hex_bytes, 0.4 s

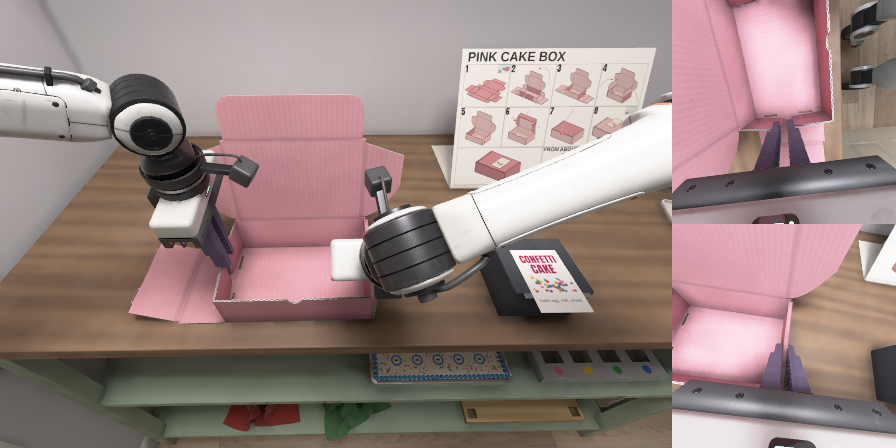R 56 417 307, -1 83 55, 100 0 2, 9. L -186 401 320, 0 99 12, 2 12 -99, 13. Base. Head 0 46. Camera 1341, 0 72 70, 100 0 0

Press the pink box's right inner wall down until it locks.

800800800800800800F35A2A8745AC71693F456FFF800800800800800
